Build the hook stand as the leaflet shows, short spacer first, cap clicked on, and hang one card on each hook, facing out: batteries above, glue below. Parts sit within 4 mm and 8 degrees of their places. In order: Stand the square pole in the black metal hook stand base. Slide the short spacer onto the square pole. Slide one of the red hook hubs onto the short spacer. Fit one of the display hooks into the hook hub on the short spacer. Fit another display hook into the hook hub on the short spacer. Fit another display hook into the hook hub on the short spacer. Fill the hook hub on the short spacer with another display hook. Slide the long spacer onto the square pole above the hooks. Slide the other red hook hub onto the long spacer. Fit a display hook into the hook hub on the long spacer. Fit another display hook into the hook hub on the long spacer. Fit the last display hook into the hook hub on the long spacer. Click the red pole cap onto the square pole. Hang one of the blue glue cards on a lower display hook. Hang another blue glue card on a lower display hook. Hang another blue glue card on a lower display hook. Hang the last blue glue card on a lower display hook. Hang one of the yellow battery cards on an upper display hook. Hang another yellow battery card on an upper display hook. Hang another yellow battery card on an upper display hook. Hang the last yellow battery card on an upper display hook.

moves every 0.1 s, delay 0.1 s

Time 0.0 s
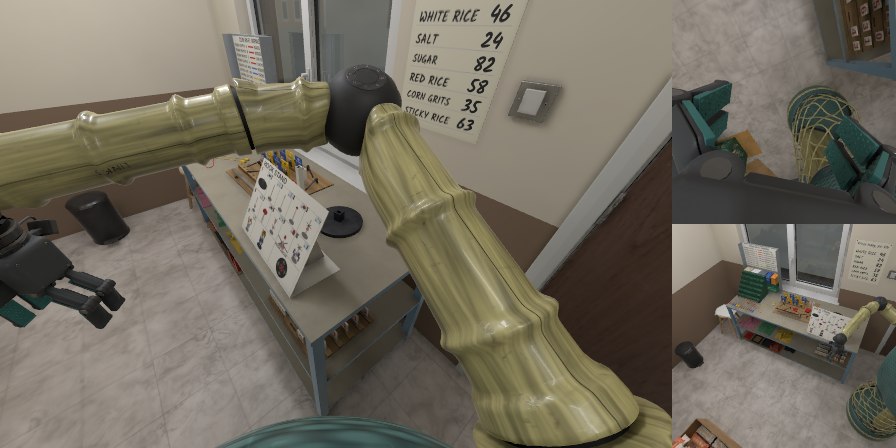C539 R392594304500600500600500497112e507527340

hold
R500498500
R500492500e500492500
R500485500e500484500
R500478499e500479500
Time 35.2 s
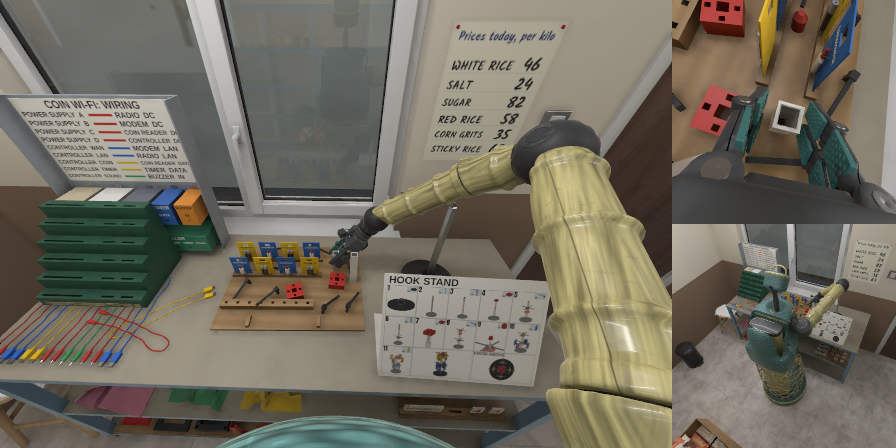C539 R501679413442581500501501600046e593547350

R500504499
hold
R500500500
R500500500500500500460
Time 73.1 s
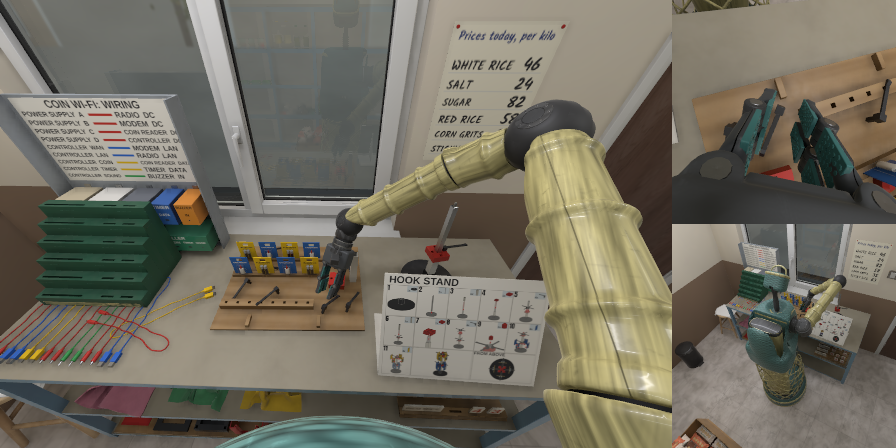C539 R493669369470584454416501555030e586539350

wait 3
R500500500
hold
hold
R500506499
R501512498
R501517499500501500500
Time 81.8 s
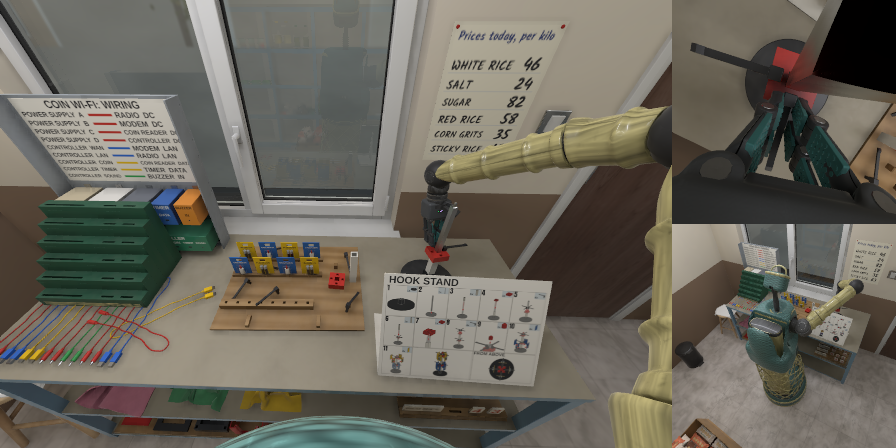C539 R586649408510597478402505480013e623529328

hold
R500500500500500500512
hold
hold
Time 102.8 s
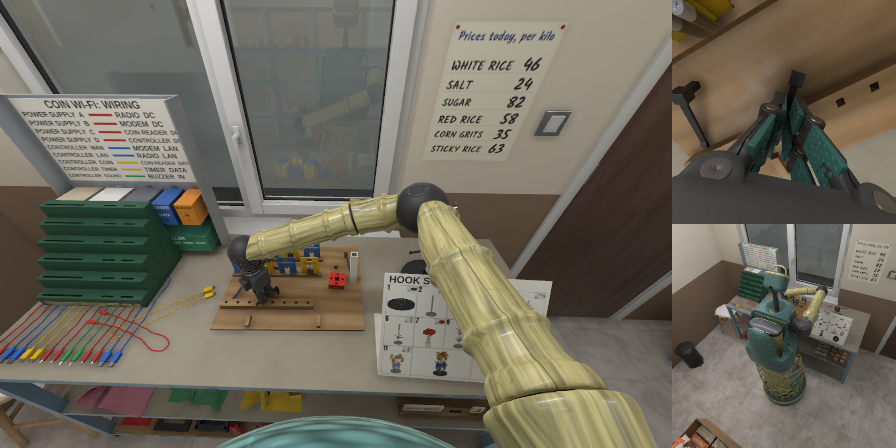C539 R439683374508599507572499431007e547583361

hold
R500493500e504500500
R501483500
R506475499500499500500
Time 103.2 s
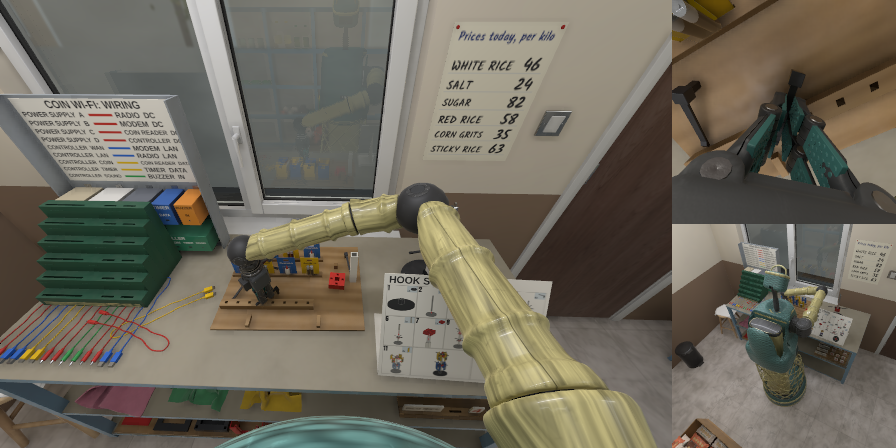C539 R439683374508599507572499431007e547584360

R513472499500497500500e517482500
R527473499500494500500e531484500
R542476500499491501500e547483498
R553477500499489501500e557479495
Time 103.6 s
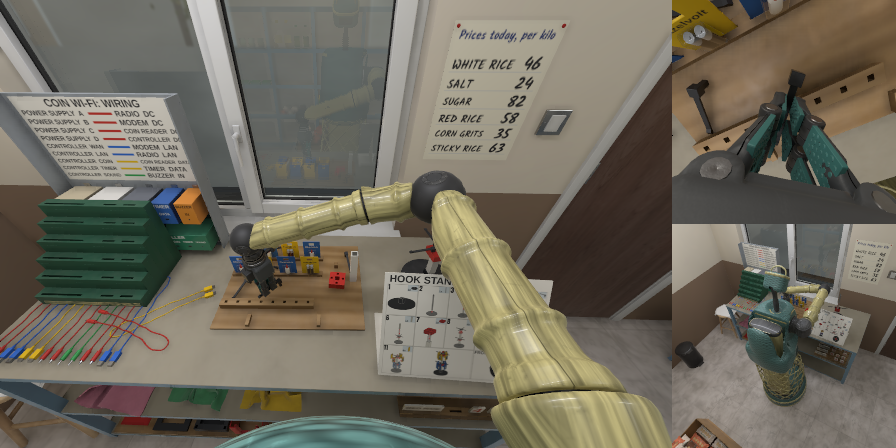C539 R446671374507599508576500434007e556575361

R559481498498488500500e561485492
R560479499498488500500e563483488
R561479499498488500500e561485485
R561479499499487500500e561486481
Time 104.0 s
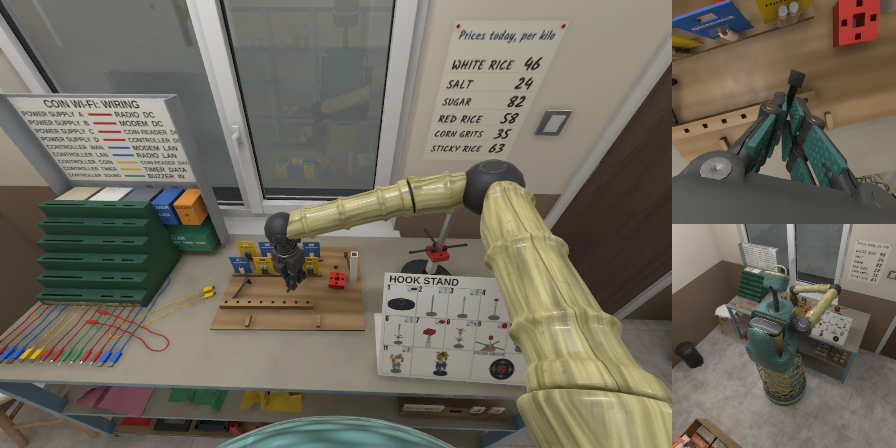C539 R473660373503600507587501451007e589566355

R561479499499487500500e561486477
R561480499498487499500e560490474
R561479499498487499500e558490471
R560479499498487499500e556490468
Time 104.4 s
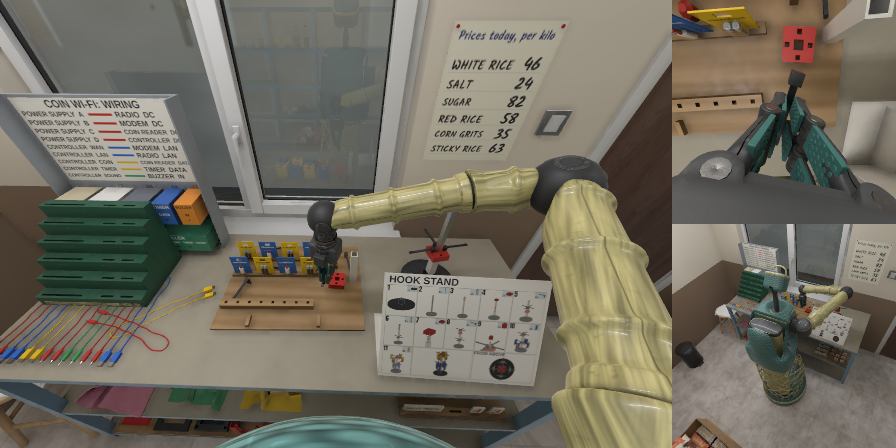C539 R500651373501600506595500469007e615561343

R560480499498488499500e554491465
R561480499498488499500e552492462
R561479499499487499500e551495459
R561479499499487500500e547496457
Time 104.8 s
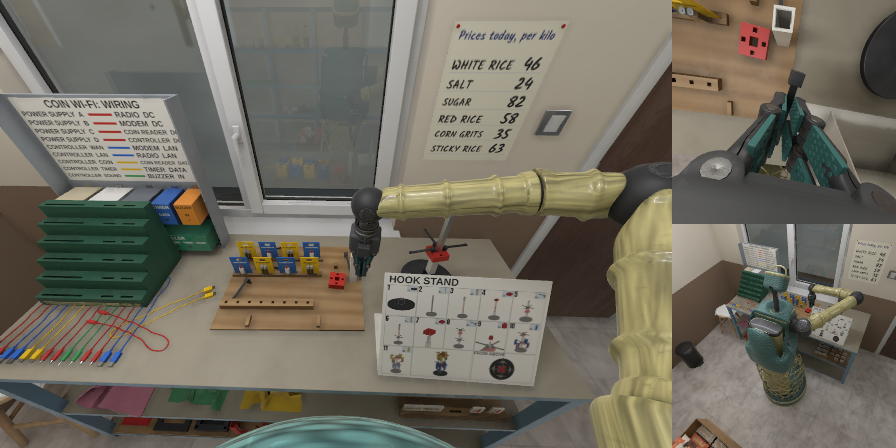C539 R523643372501600504599500485007e633558331

R561479499498487499500e545498456
R560480499498487499500e539500457
R558481500499488499500e534500458
R553485502499490499500e528503463
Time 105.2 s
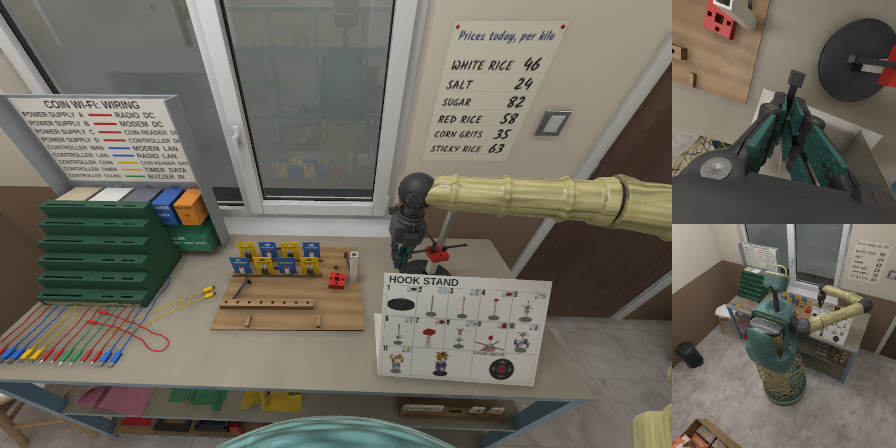C539 R549634371499600502600501504007e653558312

R545491505499491499500e520504472
R533501511499494498500e511505485
R522507516499497499500
R512509513
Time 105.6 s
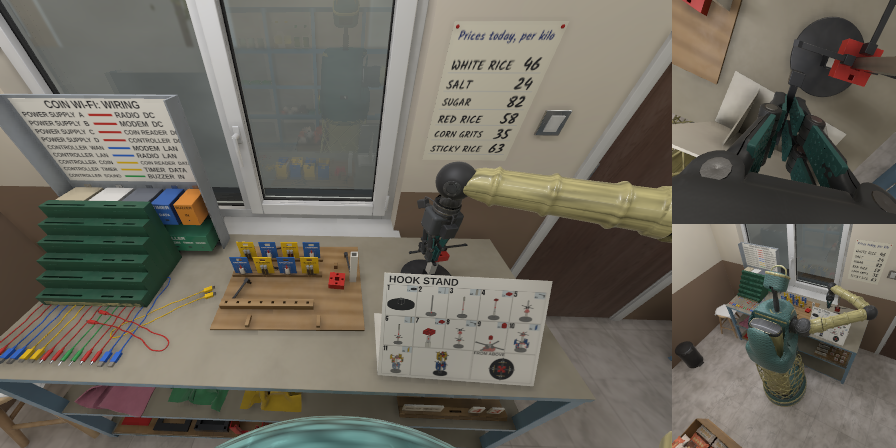C539 R570631374500600500598500518007e662560299

R506506509
R502503504501500499500
hold
hold
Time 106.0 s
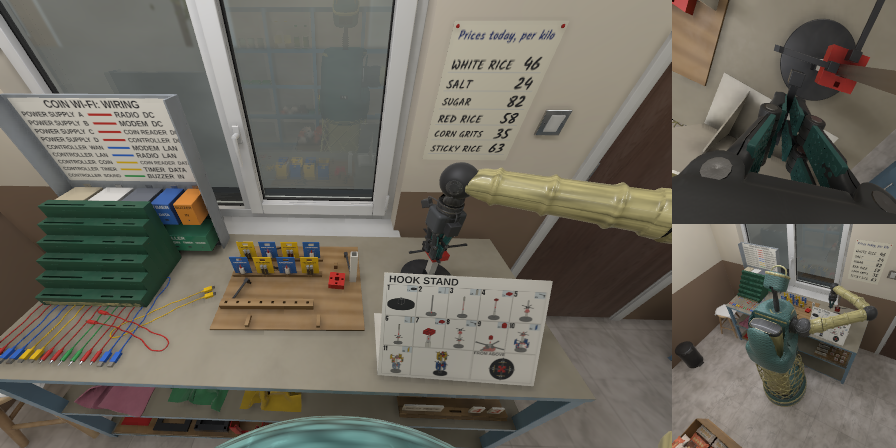C539 R572633378500600500598500518007e662560299

hold
R505501501
R511503502
R518506504
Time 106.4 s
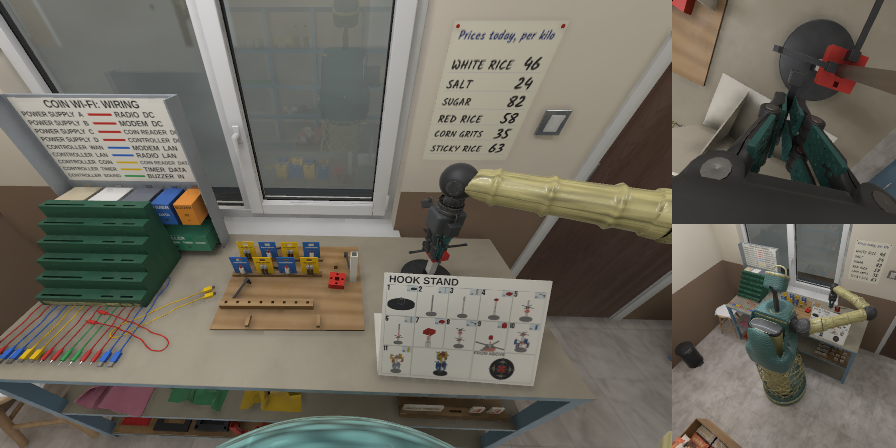C539 R573634378501600500598499518007e663560299

R523508505
R526509505500500499500e508509489
R525508505
R521508504
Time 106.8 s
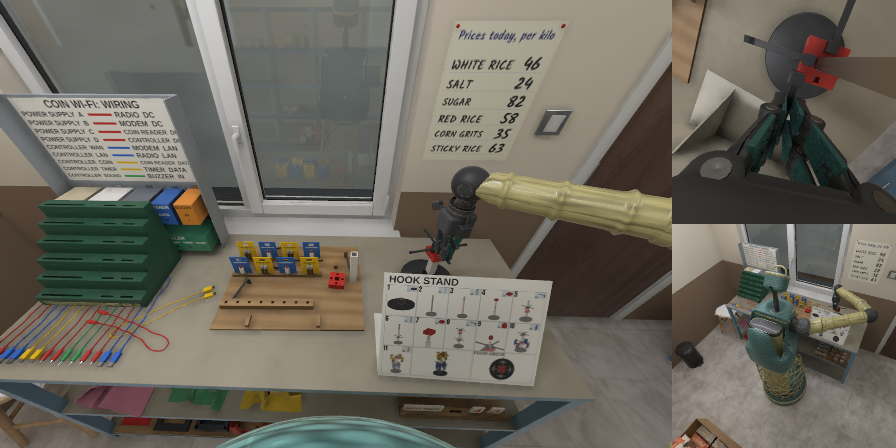C539 R583637380501600500598499518007e666563294

R515507503
R508506502
R503505500
R500503499
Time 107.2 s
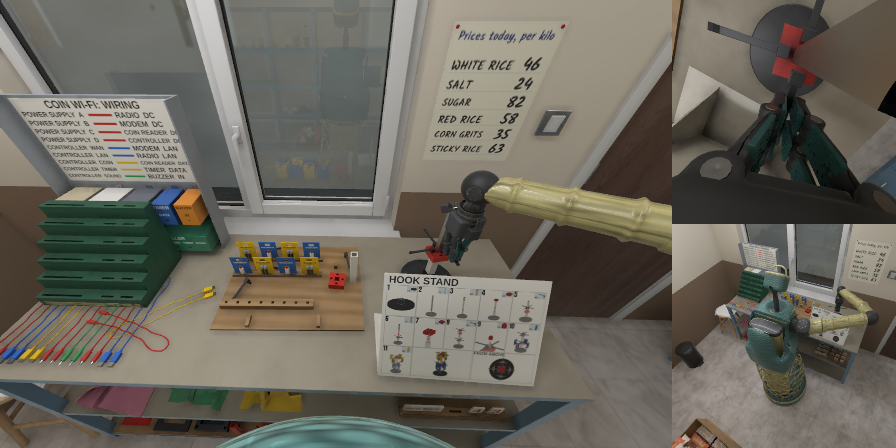C539 R590641381501600500598499518007e667565291

hold
R499500500
hold
hold
R499500500500501499500
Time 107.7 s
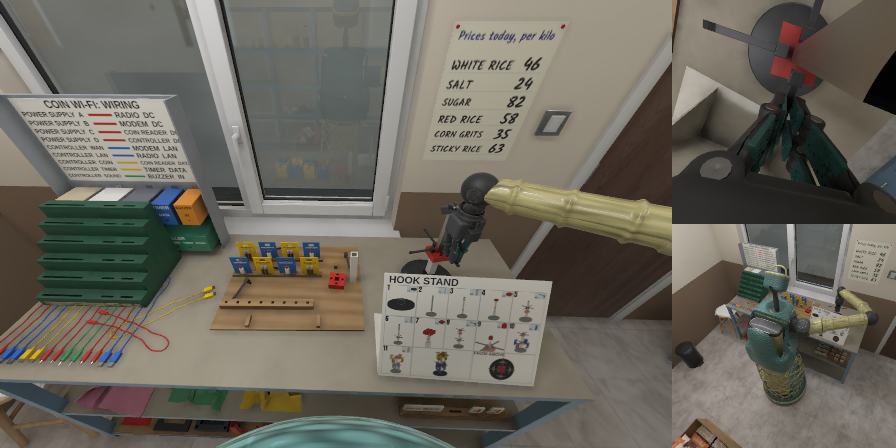C539 R590642381501600500598499518007e668565291

hold
R499502500
R500504499
R500504499
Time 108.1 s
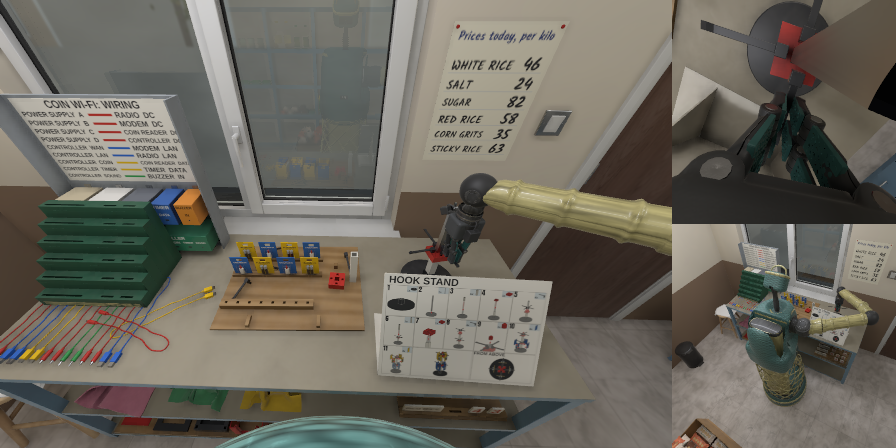C539 R590642381502600500598498517007e667565292

R500504500
R499504500
R499503500
hold
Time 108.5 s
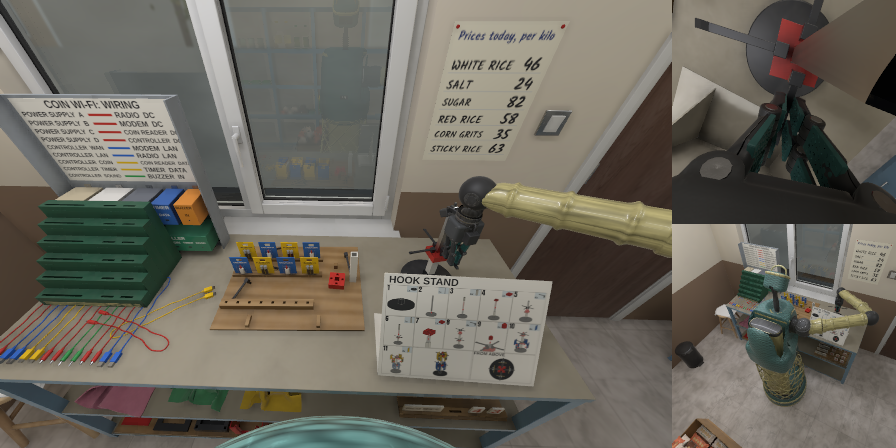C539 R590644381502600500598498517007e667565292

R500500500
hold
hold
R499504500
R499508500
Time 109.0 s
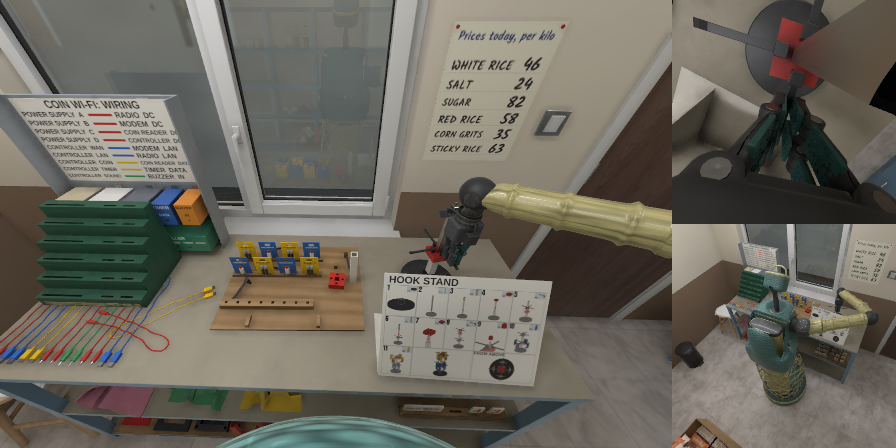C539 R590645381502600500598498518007e667566292

R499508500
R499505500
Re501504499
hold
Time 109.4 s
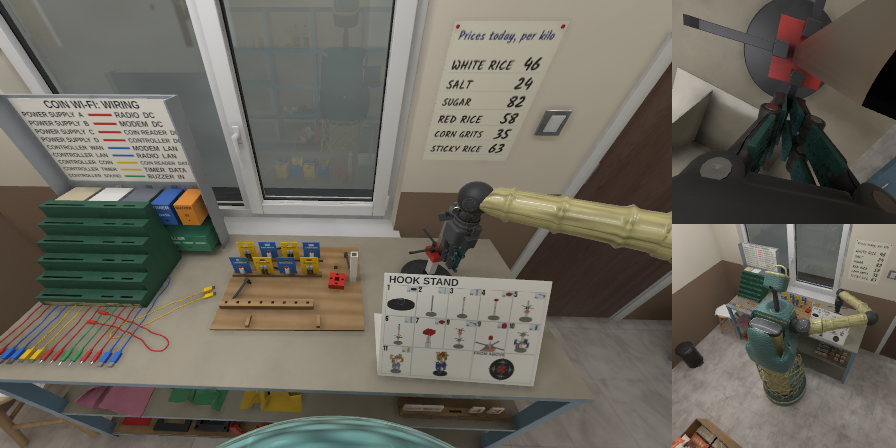C539 R590648381502600500598498518007e667566293

R500500500
hold
hold
R499500499501500500512
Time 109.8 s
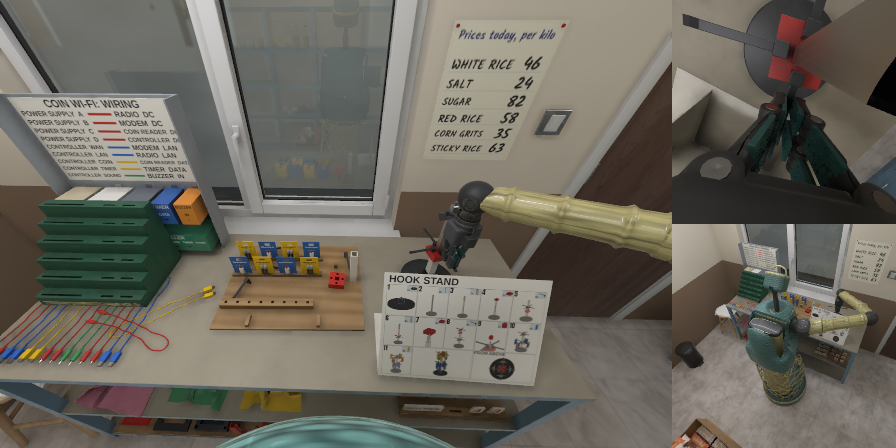C539 R590648381502600500598498518007e667567292

hold
hold
hold
hold
hold
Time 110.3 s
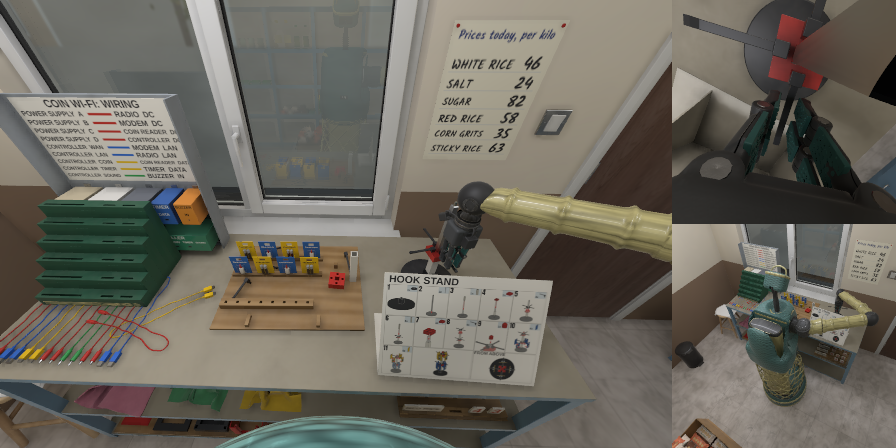C539 R590648381502600501598498518019e667567292

R500491499
R500482497
R500474492
R500471489500500500527
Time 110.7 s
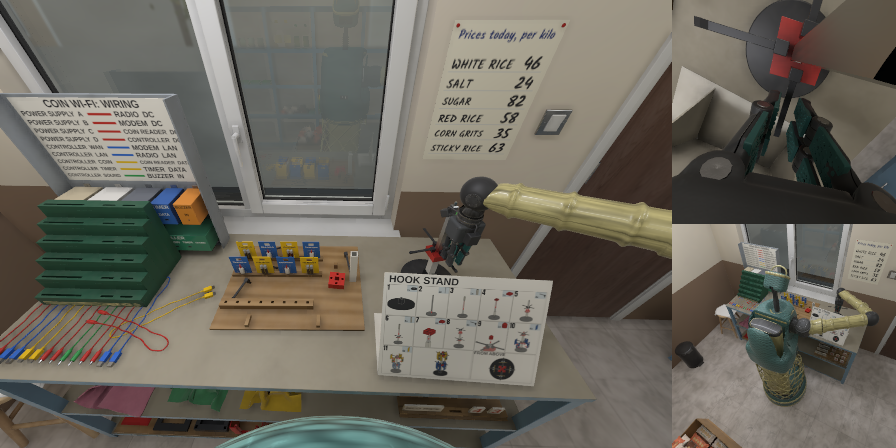C539 R590641379502600501598498518019e668564290

R497472487500501500500e504495491
R491477488500501500500e503496494
R479487495502501500500e497495505
R465498504504502501500e490495518
